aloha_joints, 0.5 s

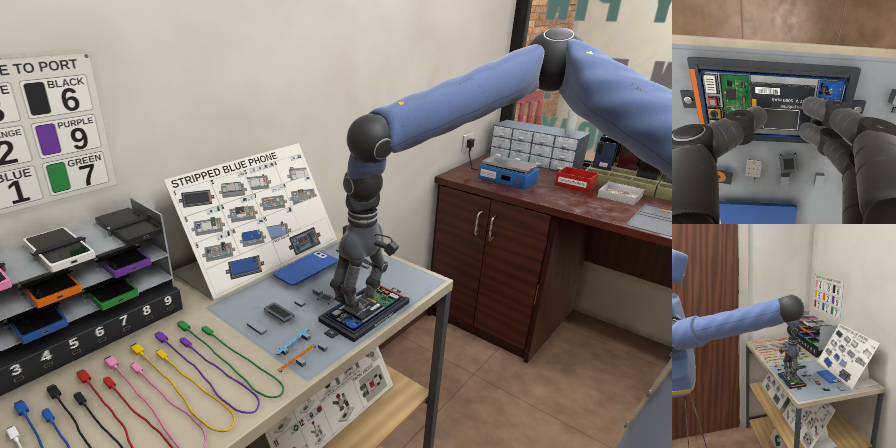R joints 111 24 -112 107 -72 14 75, 722 -51 50, 0 0 -100, -11 99 0, 36, tips 0 -30 177, 15 28 178, -15 28 178. Torso joints 571. Base. Camera 84 557 636, 69 -58 -42, -65 -76 -1
[1.932, 0.424, -1.957, 1.872, -1.256, 0.244, 1.315, 0.23, 0.000, -0.030, 0.177, 0.015, 0.028, 0.178, -0.015, 0.028, 0.178, 0.571, 0.000, 0.000, 0.000]

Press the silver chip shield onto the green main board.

[1.943, 0.449, -1.983, 1.845, -1.199, 0.080, 1.332, 0.08, 0.000, -0.018, 0.176, 0.015, 0.017, 0.177, -0.015, 0.017, 0.177, 0.571, 0.000, 0.000, 0.000]
